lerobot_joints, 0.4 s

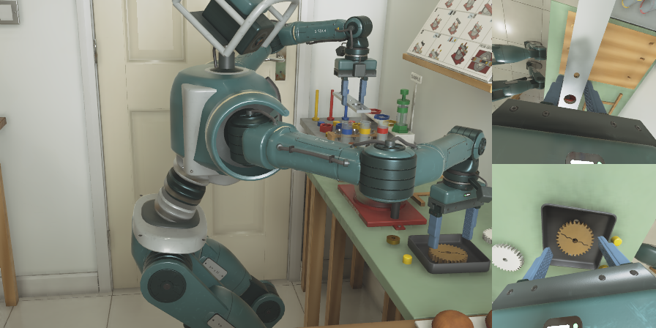R joints 95 59 -97 100 -87 87 -66, 465 -304 50, 0 1 -100, -96 -29 0, 87. L joints 125 51 -104 102 -66 98 -42, 431 242 219, 0 0 -100, 100 -3 0, 39. Torso joints 264. Base. Camera -144 -1285 579, 16 93 -33, 99 -17 1
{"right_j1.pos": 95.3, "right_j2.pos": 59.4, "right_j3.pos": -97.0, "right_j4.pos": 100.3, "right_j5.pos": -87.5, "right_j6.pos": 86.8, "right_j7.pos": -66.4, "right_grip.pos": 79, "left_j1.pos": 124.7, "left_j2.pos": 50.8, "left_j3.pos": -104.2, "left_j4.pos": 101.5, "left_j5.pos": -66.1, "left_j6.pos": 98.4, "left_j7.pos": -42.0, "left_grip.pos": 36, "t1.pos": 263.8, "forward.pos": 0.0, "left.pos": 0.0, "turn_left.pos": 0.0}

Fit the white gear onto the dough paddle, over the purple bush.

{"right_j1.pos": 94.8, "right_j2.pos": 47.3, "right_j3.pos": -96.4, "right_j4.pos": 84.1, "right_j5.pos": -86.2, "right_j6.pos": 87.1, "right_j7.pos": -63.0, "right_grip.pos": 83, "left_j1.pos": 124.7, "left_j2.pos": 50.8, "left_j3.pos": -104.2, "left_j4.pos": 101.5, "left_j5.pos": -66.1, "left_j6.pos": 98.5, "left_j7.pos": -42.0, "left_grip.pos": 27, "t1.pos": 264.0, "forward.pos": -0.1, "left.pos": 0.1, "turn_left.pos": 0.0}
